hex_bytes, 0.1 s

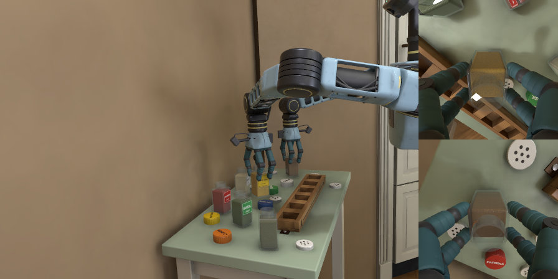R 316 346 1438, 0 100 0, 17 0 -99, 40, tips 19 -27 130, 19 29 131, -19 28 131, -19 -28 131. L 136 300 1083, -1 100 0, -35 0 94, 40, tips 19 27 130, 19 -29 131, -19 -28 131, -19 28 131. Base. Camera 420, -1 17 99, 100 7 0

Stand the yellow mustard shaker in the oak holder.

8047FC801800800800C638008008008008008008008008008008008006967D280180A801676C5F800800800800800800800800800800800800800800800
